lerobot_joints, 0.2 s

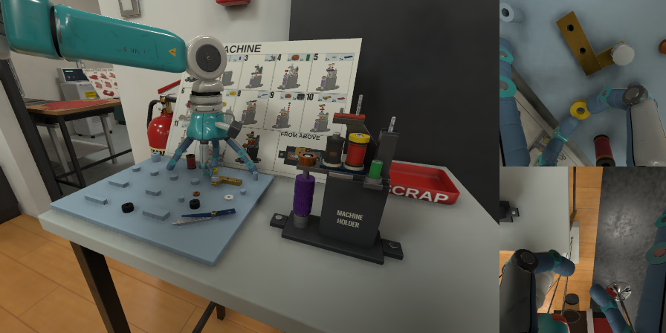R joints 117 72 -96 112 -62 84 11, 403 -248 253, 0 0 -100, -69 -73 0, 27, tips 0 -20 111, 94 0 110, 0 20 111, -94 0 110. L joints 70 50 -71 80 -96 81 -121, 532 269 12, -1 -1 -100, -96 -28 1, 16, tips 0 15 111, 88 0 115, 0 -15 112, -90 0 114. Torso joints 468. Base. Head 22 24. Camera 162 34 216, 85 34 -41, 37 -93 0
{"right_j1.pos": 116.6, "right_j2.pos": 72.3, "right_j3.pos": -96.4, "right_j4.pos": 111.7, "right_j5.pos": -61.6, "right_j6.pos": 83.9, "right_j7.pos": 11.1, "right_grip.pos": 21, "right_thumb_x.pos": 0.0, "right_thumb_y.pos": -20.0, "right_thumb_z.pos": 111.4, "right_index_x.pos": 94.5, "right_index_y.pos": 0.0, "right_index_z.pos": 110.1, "right_middle_x.pos": 0.0, "right_middle_y.pos": 19.9, "right_middle_z.pos": 111.4, "right_ring_x.pos": -94.4, "right_ring_y.pos": 0.0, "right_ring_z.pos": 110.2, "left_j1.pos": 69.7, "left_j2.pos": 50.1, "left_j3.pos": -71.4, "left_j4.pos": 79.8, "left_j5.pos": -95.6, "left_j6.pos": 81.2, "left_j7.pos": -120.7, "left_grip.pos": 13, "left_thumb_x.pos": 0.0, "left_thumb_y.pos": 14.6, "left_thumb_z.pos": 110.7, "left_index_x.pos": 88.1, "left_index_y.pos": 0.0, "left_index_z.pos": 114.7, "left_middle_x.pos": 0.0, "left_middle_y.pos": -14.8, "left_middle_z.pos": 111.7, "left_ring_x.pos": -89.9, "left_ring_y.pos": 0.0, "left_ring_z.pos": 113.6, "t1.pos": 468.2, "forward.pos": 0.0, "left.pos": 0.0, "turn_left.pos": 0.0, "pan.pos": 22.0, "tilt.pos": 24.1}

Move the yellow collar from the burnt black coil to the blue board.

{"right_j1.pos": 117.4, "right_j2.pos": 67.3, "right_j3.pos": -95.0, "right_j4.pos": 109.4, "right_j5.pos": -60.3, "right_j6.pos": 83.9, "right_j7.pos": 14.2, "right_grip.pos": 21, "right_thumb_x.pos": 0.0, "right_thumb_y.pos": -19.9, "right_thumb_z.pos": 111.4, "right_index_x.pos": 97.1, "right_index_y.pos": 0.0, "right_index_z.pos": 107.5, "right_middle_x.pos": 0.0, "right_middle_y.pos": 19.5, "right_middle_z.pos": 111.2, "right_ring_x.pos": -96.4, "right_ring_y.pos": 0.0, "right_ring_z.pos": 108.4, "left_j1.pos": 69.5, "left_j2.pos": 50.0, "left_j3.pos": -71.5, "left_j4.pos": 79.6, "left_j5.pos": -95.7, "left_j6.pos": 81.0, "left_j7.pos": -120.7, "left_grip.pos": 14, "left_thumb_x.pos": 0.0, "left_thumb_y.pos": 16.1, "left_thumb_z.pos": 110.7, "left_index_x.pos": 87.4, "left_index_y.pos": 0.0, "left_index_z.pos": 115.3, "left_middle_x.pos": 0.0, "left_middle_y.pos": -16.3, "left_middle_z.pos": 111.7, "left_ring_x.pos": -89.3, "left_ring_y.pos": 0.0, "left_ring_z.pos": 114.2, "t1.pos": 468.2, "forward.pos": 0.1, "left.pos": 0.0, "turn_left.pos": 0.0, "pan.pos": 22.0, "tilt.pos": 24.0}
